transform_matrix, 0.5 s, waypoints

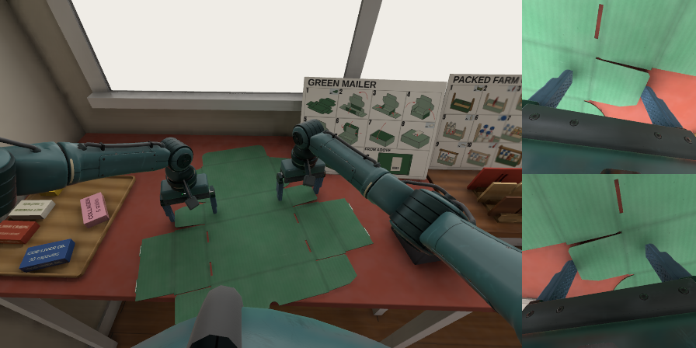R 574 -187 24, -1 2 -100, -10 99 2, 105. L 541 119 23, -1 0 -100, -11 99 0, 105. Base. Head -8 44. Camera 110 -11 573, 71 -10 -70, -14 -99 0
right matrix: -0.995 -0.104 -0.011 0.574 -0.104 0.994 0.015 -0.187 0.010 0.016 -1.000 0.024; gripper: 0.105
left matrix: -0.994 -0.106 -0.006 0.541 -0.106 0.994 -0.003 0.119 0.006 -0.002 -1.000 0.023; gripper: 0.105
base: 0.000 0.000 0.000
head: -0.136 0.773

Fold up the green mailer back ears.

right matrix: -0.994 -0.110 0.010 0.572 -0.110 0.981 -0.159 -0.166 0.008 -0.159 -0.987 0.051; gripper: 0.104
left matrix: -0.995 -0.101 -0.022 0.544 -0.103 0.980 0.170 0.099 0.004 0.171 -0.985 0.050; gripper: 0.104
